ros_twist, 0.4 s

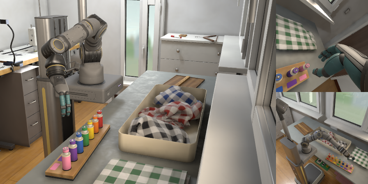R 244 -572 217, 3 -4 -100, 62 -79 5, 34, tips 13 16 105, 20 62 105, 5 62 106. Base. Camera 724 -1328 580, -27 91 -32, 95 30 2

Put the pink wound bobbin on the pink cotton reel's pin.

finished: true
